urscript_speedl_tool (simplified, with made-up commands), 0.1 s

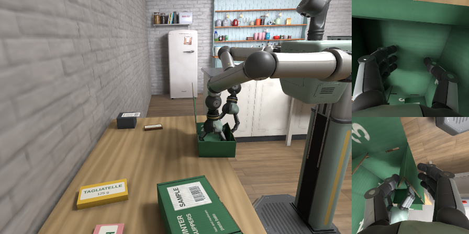R 269 481 1128, -21 90 -38, 95 10 -29, 41, tips 0 -34 145, 23 24 147, 0 24 146, -23 31 147. L 171 520 1005, 1 100 0, -100 1 5, 59, tips 0 39 145, 23 -37 147, 0 -37 147, -23 -38 146. Base. Camera 541, -1 34 94, 100 3 0

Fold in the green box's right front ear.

right: speedl(in_tool([-0.018, 0.013, 0.008, -0.05, -0.02, -0.13]), a=5)
right: rq_move(182)
right: set_thumb([0.000, 0.000, 0.000])
right: set_index([0.000, -0.017, 0.000])
right: set_middle([0.000, -0.014, 0.000])
right: set_ring([0.000, 0.000, 0.000])
left: speedl(in_tool([0.000, 0.000, 0.000, 0.00, 0.00, 0.00]), a=5)
left: rq_move(135)
left: set_thumb([0.000, 0.000, 0.000])
left: set_index([0.000, 0.000, 0.000])
left: set_middle([0.000, 0.000, 0.000])
left: set_ring([0.000, 0.000, 0.000])
set_base([0.000, 0.000, 0.00])
